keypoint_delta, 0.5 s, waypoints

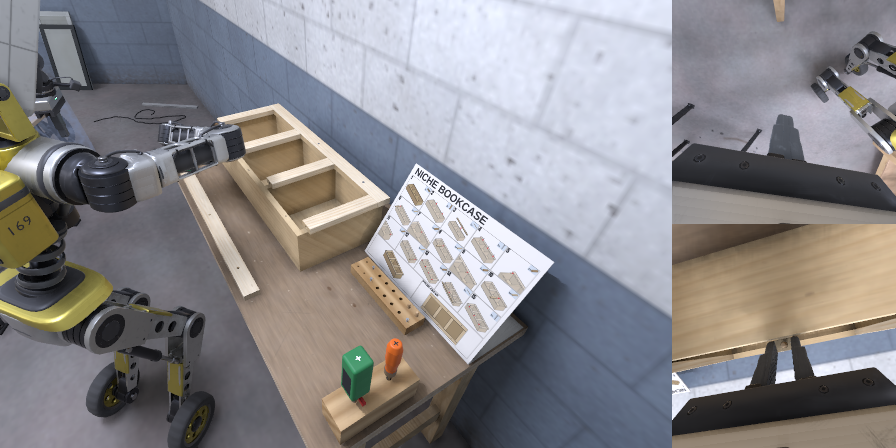R -345 653 1114, 74 50 46, -53 0 85, 20. L -835 558 1049, 0 100 -1, 26 -1 -97, 0. Base. Camera 810, 0 66 75, 100 -1 0

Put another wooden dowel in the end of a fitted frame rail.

R490460482495509499498502501 L500500500500500500500500500 B500500500
